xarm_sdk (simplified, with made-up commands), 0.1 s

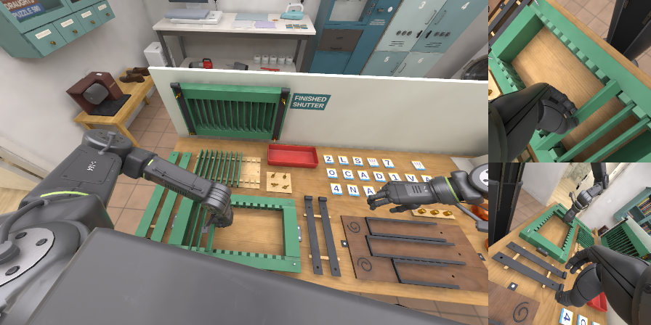R 369 -338 232, 0 0 -100, 4 100 0, 40, tips 13 13 104, 20 66 105, 5 66 105, -8 34 56, -18 33 50. L 262 156 63, -9 60 -79, -10 79 61, 3, tips 13 -31 104, 20 -47 106, 6 -47 105, -9 -35 47, -18 -35 43. Base. Camera 124 14 689, 56 13 -82, 22 -98 0
right.set_servo_cartesian([369.2, -337.9, 232.1, 179.9, 0.0, 177.7])
right.set_gripper_position(426)
right.move_thumb(12.7, 12.7, 104.1)
right.move_index(19.6, 66.0, 105.0)
right.move_middle(5.3, 65.6, 105.3)
right.move_ring(-8.3, 33.7, 55.7)
right.move_little(-17.5, 32.6, 49.9)
left.set_servo_cartesian([261.7, 156.3, 62.5, 142.6, -1.0, -172.3])
left.set_gripper_position(28)
left.move_thumb(13.0, -31.4, 104.2)
left.move_index(20.2, -46.6, 105.6)
left.move_middle(6.2, -46.5, 105.2)
left.move_ring(-8.5, -35.5, 47.1)
left.move_little(-18.0, -34.8, 43.0)
base.move(0.0, 0.0, 0.0)

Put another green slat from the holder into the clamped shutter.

right.set_servo_cartesian([369.0, -337.7, 232.4, 179.9, 0.0, 177.7])
right.set_gripper_position(427)
right.move_thumb(12.8, 12.6, 104.1)
right.move_middle(5.3, 65.8, 105.8)
right.move_ring(-8.3, 33.8, 56.0)
right.move_little(-17.3, 32.6, 49.8)
left.set_servo_cartesian([262.0, 154.5, 58.2, 142.5, 0.0, -172.8])
left.set_gripper_position(0)
left.move_thumb(14.6, -43.2, 100.2)
left.move_index(18.9, -40.8, 103.5)
left.move_middle(5.4, -40.7, 102.5)
left.move_ring(-8.9, -34.8, 47.6)
left.move_little(-17.7, -34.8, 43.0)
base.move(-0.1, 0.0, 0.0)
